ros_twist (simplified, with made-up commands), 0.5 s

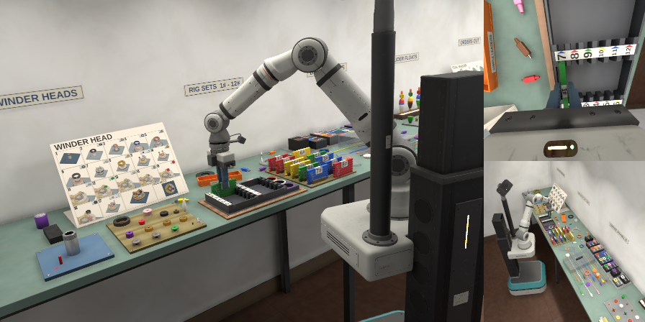R 379 461 50, -1 0 -100, -95 -30 1, 14. Base. Camera -875 728 509, 93 -25 -28, -29 -95 -8

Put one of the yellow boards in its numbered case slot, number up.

twist: {linear: {x: 0.041, y: -0.118, z: 0.080}, angular: {x: 0.00, y: 0.00, z: 0.00}}
gripper: {position: 0.014}
cmd_vel: {linear: {x: 0.000, y: 0.000}, angular: {z: 0.000}}
